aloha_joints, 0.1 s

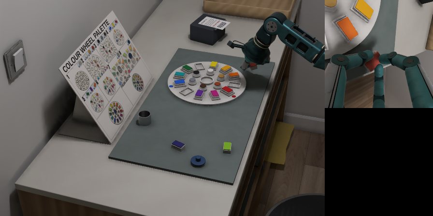R joints 15 -10 124 7 -87 91, 385 -149 83, 21 -62 -76, -48 -74 47, 16, tips 0 -21 152, 8 4 147, -17 10 152. Torso joints 776. Base. Camera 104 1583 1121, 28 -76 -58, -94 -33 -3
[0.261, -0.171, 2.156, 0.127, -1.513, 1.596, 0.11, 0.000, -0.021, 0.152, 0.008, 0.004, 0.147, -0.017, 0.010, 0.152, 0.776, 0.000, 0.000, 0.000]

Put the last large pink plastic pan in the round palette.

[0.272, -0.167, 2.172, 0.206, -1.584, 1.417, 0.01, 0.000, -0.014, 0.149, 0.008, 0.004, 0.147, -0.007, 0.004, 0.147, 0.776, 0.000, 0.000, 0.000]
